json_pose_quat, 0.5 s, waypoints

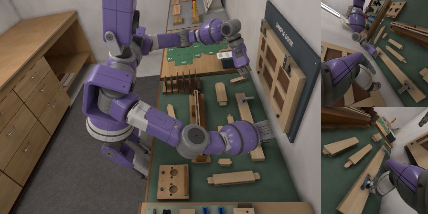R 602 -99 41, 26 0 -96, -5 100 -2, 3, tips 16 34 124, 15 61 126, 7 45 63, -11 42 56. L 572 149 258, 38 18 -91, 2 98 20, 16, tips 15 -25 124, 15 -69 125, 7 -44 74, -10 -40 66. Base. Camera 352 -750 908, -18 72 -67, 98 8 -19
{"right": {"position": [0.602, -0.099, 0.041], "rotation": [0.133, -0.026, 0.991, -0.004], "gripper": 0.003, "thumb": [0.016, 0.034, 0.124], "index": [0.015, 0.061, 0.126], "middle": [0.007, 0.045, 0.063], "ring": [-0.011, 0.042, 0.056]}, "left": {"position": [0.572, 0.149, 0.258], "rotation": [0.191, 0.031, 0.976, 0.098], "gripper": 0.016, "thumb": [0.015, -0.025, 0.124], "index": [0.015, -0.069, 0.125], "middle": [0.007, -0.044, 0.074], "ring": [-0.010, -0.040, 0.066]}, "base": [0.000, 0.000, 0.000]}

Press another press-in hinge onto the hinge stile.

{"right": {"position": [0.601, -0.100, 0.034], "gripper": 0.000, "thumb": [0.021, 0.078, 0.098], "index": [0.026, 0.015, 0.095], "middle": [0.007, 0.046, 0.062], "ring": [-0.011, 0.043, 0.056]}, "left": {"position": [0.572, 0.148, 0.258], "index": [0.015, -0.069, 0.126]}, "base": [0.000, 0.000, -0.001]}
